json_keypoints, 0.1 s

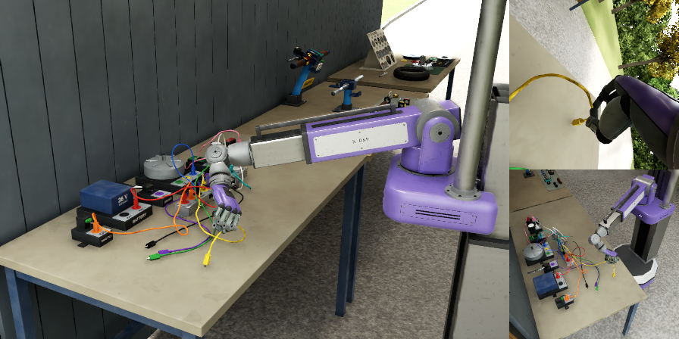R 570 299 83, 22 49 -84, -85 52 9, 0, tips 18 40 103, 20 52 103, 7 33 70, -8 28 64, -17 31 56. Base. Camera 87 1556 805, 27 -89 -37, -95 -30 1
{"arm": {"points": [544.4, 240.5, 184.1, 579.0, 294.2, 82.0, 562.0, 304.6, 83.7], "thumb": [18.5, 40.4, 103.5], "index": [19.7, 52.4, 102.8], "middle": [6.9, 32.7, 70.0], "ring": [-7.7, 28.3, 64.2], "little": [-16.8, 31.0, 56.3]}, "base": [0.0, 0.0, 0.000]}

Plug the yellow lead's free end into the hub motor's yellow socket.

{"arm": {"points": [533.2, 222.9, 157.4, 567.8, 276.3, 55.2, 550.7, 286.8, 56.9], "thumb": [19.5, 51.1, 96.7], "index": [22.5, 42.1, 95.0], "middle": [6.8, 32.8, 70.5], "ring": [-8.0, 28.4, 62.9], "little": [-16.7, 31.3, 57.5]}, "base": [0.0, -0.1, 0.000]}
